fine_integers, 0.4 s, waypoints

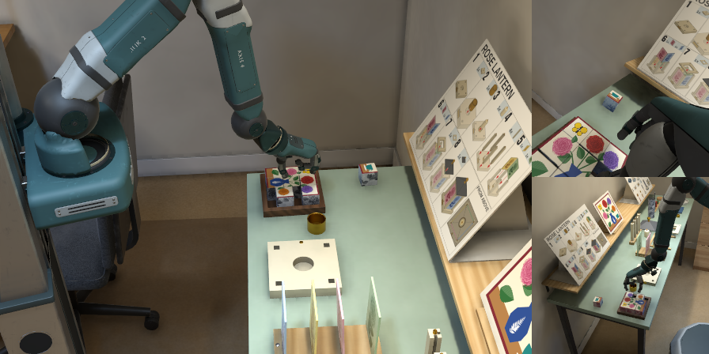R 534 106 96, 4 23 -97, 99 -13 1, 32, tips 15 14 124, 15 79 125, 7 44 74. Base. Camera 107 -1202 1129, 20 77 -60, 96 -29 -4
53399,10641,9635,-22422,-19641,-2815,3211,1497,1434,12438,1510,7932,12470,663,4356,7377,0,0,0

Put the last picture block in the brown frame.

68760,11564,10222,-22817,-18889,-3016,3219,1488,1449,12439,1507,7869,12497,665,4361,7365,-1,14,-1
